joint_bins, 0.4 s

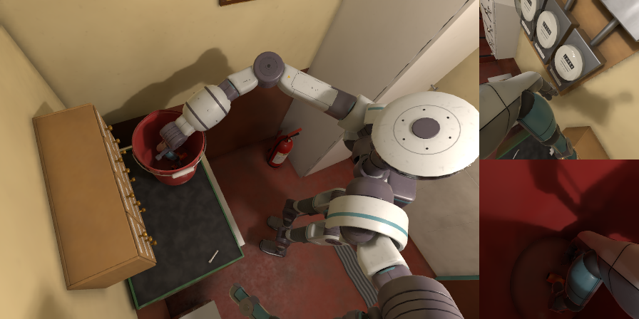R joints 107 9 -118 71 -87 65 -96, 764 83 27, -39 15 -91, 84 -33 -42, 25, tips 24 26 134, 25 90 135, 9 55 93. L joints 55 126 3 113 98 -93 144, 364 575 738, 87 -5 -49, 20 -88 44, 119, tips 21 14 152, 30 -130 154, 6 -130 154. Torso joints 554. Camera 437 516 1202, 3 -44 -90, -93 -33 13

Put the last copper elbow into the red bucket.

144 141 134 154 124 126 139 54 128 128 128 128 128 128 128 128 128 129 128 128 129 128 127 128 255 128 128 128 128 128 128 128 128 128 128
